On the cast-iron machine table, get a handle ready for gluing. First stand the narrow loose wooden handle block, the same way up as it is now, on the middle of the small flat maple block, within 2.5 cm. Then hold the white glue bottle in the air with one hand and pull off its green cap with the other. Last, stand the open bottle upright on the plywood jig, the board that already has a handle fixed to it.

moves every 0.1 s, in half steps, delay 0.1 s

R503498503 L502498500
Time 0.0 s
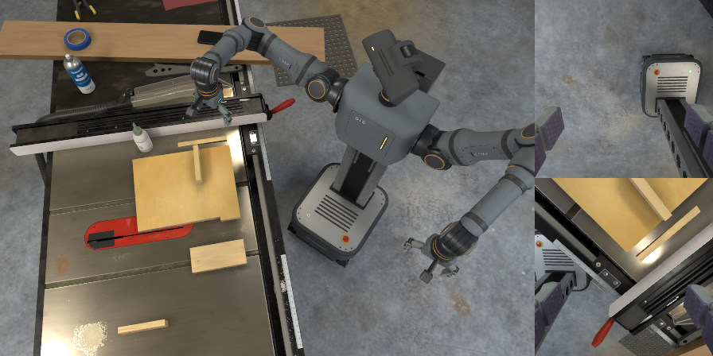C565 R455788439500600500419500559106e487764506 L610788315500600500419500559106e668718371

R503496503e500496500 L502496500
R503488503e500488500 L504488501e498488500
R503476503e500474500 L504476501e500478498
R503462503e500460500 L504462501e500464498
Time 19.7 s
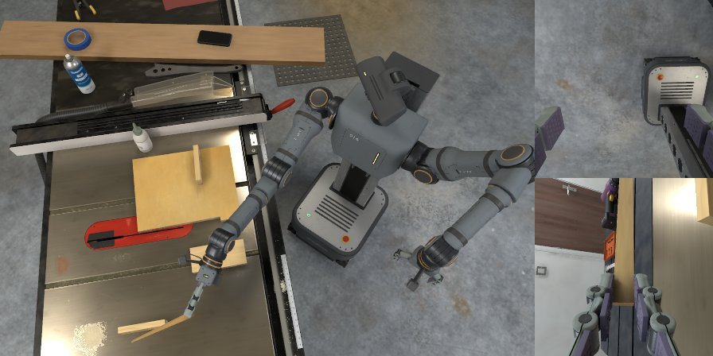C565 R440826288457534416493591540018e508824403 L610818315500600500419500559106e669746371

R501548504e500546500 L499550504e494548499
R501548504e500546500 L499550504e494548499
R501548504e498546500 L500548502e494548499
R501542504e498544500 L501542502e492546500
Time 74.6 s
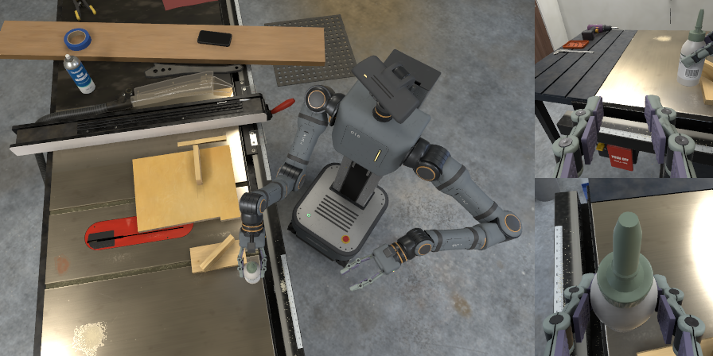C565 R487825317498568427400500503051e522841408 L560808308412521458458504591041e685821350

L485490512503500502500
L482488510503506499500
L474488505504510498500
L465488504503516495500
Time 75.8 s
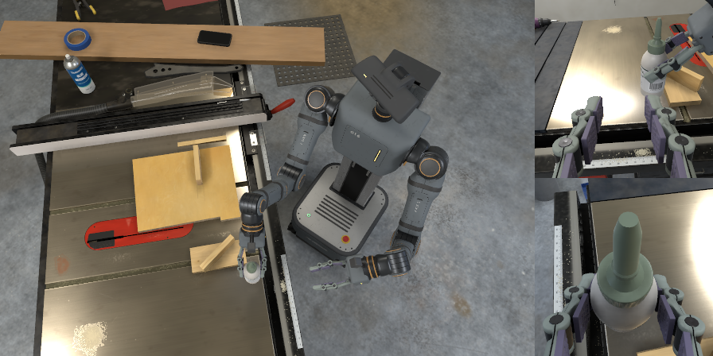C565 R486825317498568427400500503051e522841408 L529802307408540497498503600041e614846346

L409482502500532474500
L410482505498530473500
L410482508498528473500
L413482512498528473500
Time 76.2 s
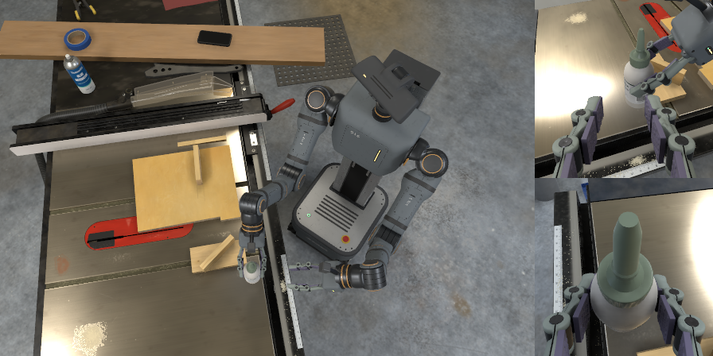C565 R486825317498568427400500503051e522841408 L514800308416553513517502599041e594829345

L422482515497524475500
L436486519496520476500
L453490518496514481500
L471492513497510486500
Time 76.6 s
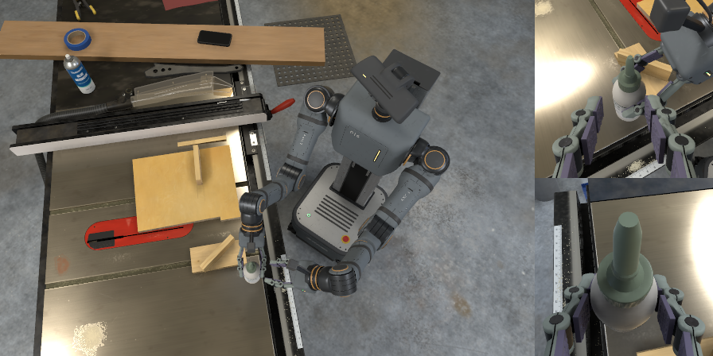C565 R486825317498568427400500503051e522841408 L500797312430567525533500594041e584810346

L486496503
L497498498
hold
hold
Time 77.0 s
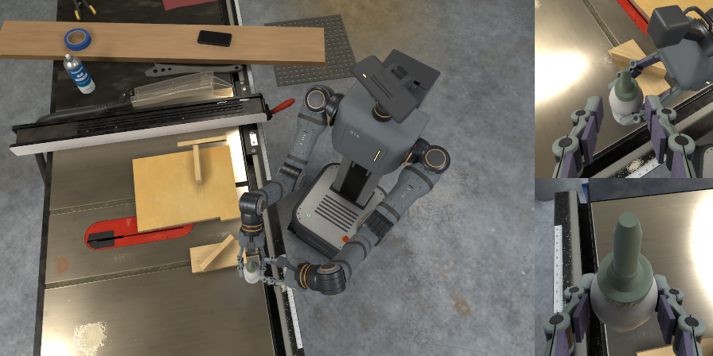C565 R486825317498568427400500503051e522841408 L499797312431568525534499594041e583806346

hold
L503498502498500499500
hold
L501498503
L493502507
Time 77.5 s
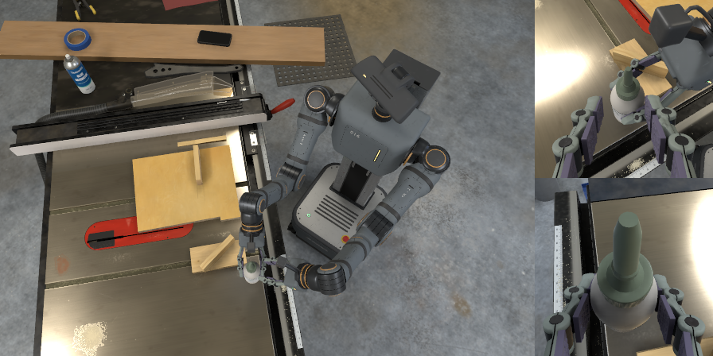C565 R486825317498568427400500503051e522841408 L499797312431568525534500594041e583805346

L481508512
L466518521
L455524526
L453526527
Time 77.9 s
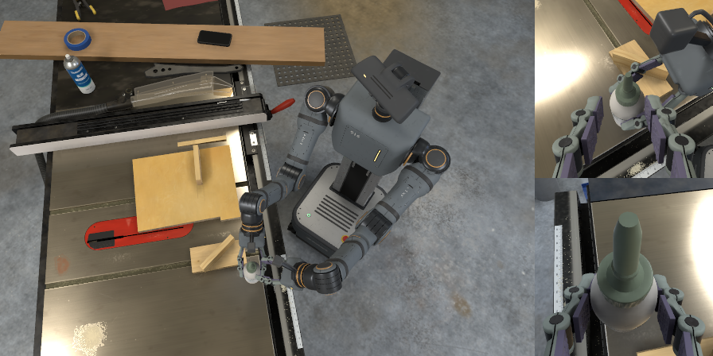C565 R486825317498568427400500503051e522841408 L493800314432568525534500594041e581805349

L460522522
L472514515
L485506509
hold
